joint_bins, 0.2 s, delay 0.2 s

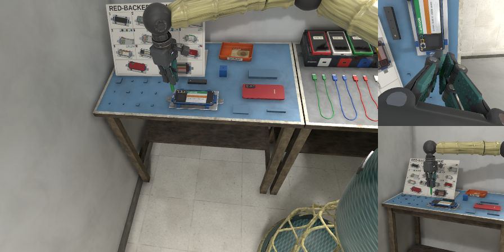R joints 92 21 90 82 92 92 -134, 829 30 970, -1 0 -100, -27 96 0, 6. Torso joints 625. Base. Camera 271 425 1585, 46 -37 -81, -72 -69 -9

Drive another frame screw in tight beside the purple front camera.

127 128 129 129 127 129 117 0 129 128 128 128
